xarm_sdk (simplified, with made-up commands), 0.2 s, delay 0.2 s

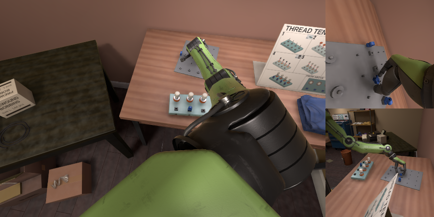R 491 -657 23, -26 -43 -87, 86 -52 0, 16, tips 15 25 124, 15 69 126, 7 43 74, -10 40 66. Base. Head -40 62. Camera 99 -42 680, 36 -30 -88, -64 -77 0
arm.set_servo_cartesian([490.9, -657.5, 22.9, -179.8, 30.0, 59.0])
arm.set_gripper_position(140)
arm.move_thumb(14.7, 25.2, 124.2)
arm.move_index(15.1, 68.6, 125.5)
arm.move_middle(6.7, 43.3, 74.4)
arm.move_ring(-10.0, 40.4, 65.7)
base.move(0.0, 0.0, 0.0)
head.move(-40.0, 62.0)

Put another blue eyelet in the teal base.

arm.set_servo_cartesian([489.6, -659.2, 19.6, -179.8, 30.0, 59.0])
arm.set_gripper_position(96)
arm.move_thumb(14.7, 30.2, 124.2)
arm.move_index(15.1, 63.4, 125.4)
arm.move_middle(6.6, 43.3, 74.5)
arm.move_ring(-10.0, 40.4, 65.8)
head.move(-39.9, 62.0)
